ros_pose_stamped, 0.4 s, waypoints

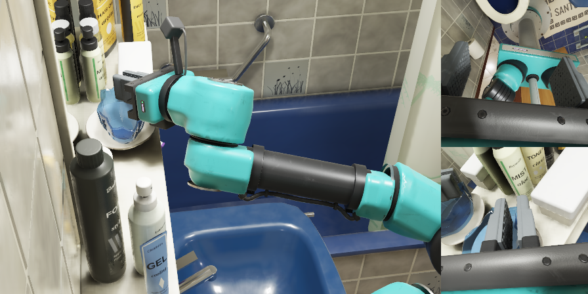R 910 -80 1396, 95 -15 -26, -20 -96 -19, 10. L 448 210 1253, 0 0 -100, 0 -100 0, 94. Camera 378 594 2057, 35 -64 -68, -87 -49 1
right_pose: {position: {x: 0.9098, y: -0.0800, z: 1.3960}, orientation: {x: -0.781, y: 0.140, z: -0.609, w: 0.012}}
right_gripper: {position: 0.0100}
left_pose: {position: {x: 0.4485, y: 0.2096, z: 1.2532}, orientation: {x: -1.000, y: 0.000, z: 0.000, w: 0.000}}
left_gripper: {position: 0.0940}

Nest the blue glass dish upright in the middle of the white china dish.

right_pose: {position: {x: 0.9123, y: -0.0815, z: 1.3873}, orientation: {x: -0.781, y: 0.141, z: -0.608, w: 0.012}}
right_gripper: {position: 0.0004}
left_pose: {position: {x: 0.4484, y: 0.2097, z: 1.2532}, orientation: {x: -1.000, y: 0.000, z: 0.000, w: 0.000}}
